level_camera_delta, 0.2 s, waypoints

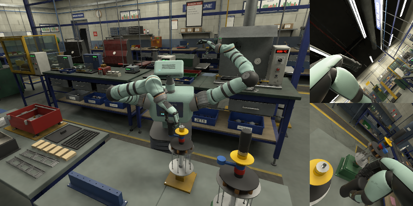R 58 411 715, 0 100 0, 68 0 -73, 24, tips 13 20 104, 20 56 105, 5 58 105. L 336 152 1342, -69 50 52, 38 87 -33, 81, tips 13 10 103, 18 -89 104, 3 -90 105. Base. Camera 812, -2 39 92, 100 4 0

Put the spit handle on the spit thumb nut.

R526461523501486499485t501516496i499493498m500492497 L500500500500500500500t500500500i500500500 B500500500
